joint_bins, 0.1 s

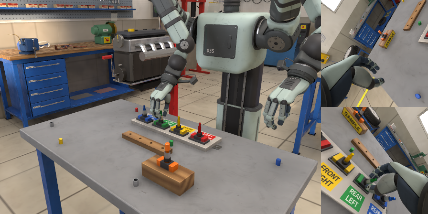R joints 126 -6 44 130 54 27 40, 407 -59 61, -1 0 -100, 100 -6 -1, 19, tips 13 24 105, 20 55 105, 5 55 105, -8 34 56. L joints 146 8 -44 124 -46 2 -43, 433 349 152, -1 0 -100, -97 26 1, 22, tips 12 -22 105, 20 -56 105, 5 -56 105, -9 -34 55. Torso joints 767. Base. Camera 1074 538 411, -70 -63 -34, -67 74 0

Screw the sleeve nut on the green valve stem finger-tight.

133 138 112 130 88 133 75 60 128 128 128 128 128 128 128 128 128 128 128 128 128 128 128 128 128 128 128 68 128 128 128 128 128 128 128 128 128 128 128 128 128 128 128 128
